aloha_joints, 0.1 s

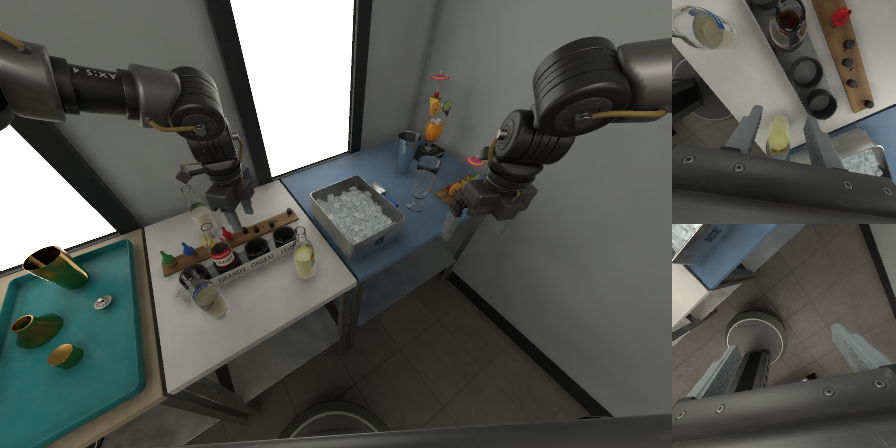R joints 126 44 -121 122 -73 19 159, 450 -310 281, 0 0 -100, 9 -100 0, 110. L joints 116 20 -126 95 -62 22 59, 560 204 232, 0 0 -100, 97 -23 0, 51. Torso joints 772. Base. Camera 129 -4 667, 68 -4 -74, -5 -100 0
[2.026, 0.356, -2.191, 1.659, -1.090, 0.385, 1.028, 0.47, 2.204, 0.761, -2.112, 2.126, -1.267, 0.338, 2.769, 1.00, 0.772, 0.000, 0.000, 0.000]

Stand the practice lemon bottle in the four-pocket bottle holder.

[2.041, 0.267, -2.224, 1.655, -1.021, 0.409, 0.636, 0.50, 2.202, 0.762, -2.112, 2.127, -1.266, 0.337, 2.769, 1.00, 0.773, 0.000, 0.000, 0.000]
